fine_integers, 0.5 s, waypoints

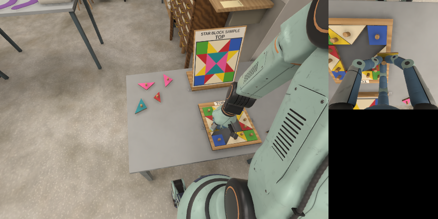R 278 -82 81, 0 2 -100, 48 88 1, 7, tips 0 -11 146, 11 6 146, -9 5 146. Base. Head -8 60. Camera 37 200 722, 50 -7 -87, -14 -99 0
27828,-8163,8132,-7752,-30375,-216,688,0,-1063,14599,1113,647,14609,-946,526,14614,0,0,0,-1413,10475

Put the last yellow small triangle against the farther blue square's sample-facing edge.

27495,-11222,4638,-8155,-30291,54,0,0,-67,14092,-193,-93,13889,364,-215,13833,0,-12,0,-1408,10476
